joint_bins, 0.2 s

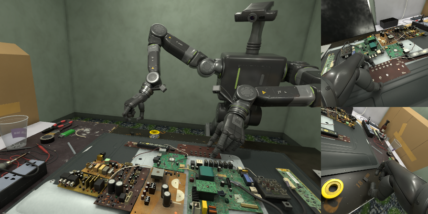R joints 19 123 -53 127 24 -36 120, 343 -550 53, 10 -5 -99, 72 -68 11, 13, tips 17 27 106, 17 67 108, 6 43 74, -10 40 66, -21 39 60. L joints 90 -3 -95 84 37 -63 111, 522 -219 54, 3 -47 -88, -100 -1 -3, 39, tips 17 -9 125, 16 -82 125, 6 -45 65, -10 -42 58, -22 -41 53. Torso joints 175. Camera 1049 -310 324, -95 -16 -25, -17 98 4

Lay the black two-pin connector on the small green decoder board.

115 123 145 126 150 110 126 35 128 128 128 128 128 128 128 128 128 128 128 128 128 128 128 128 128 128 128 128 128 128 66 128 128 128 128 128 128 128 128 128 128 128 128 128 128 128 128
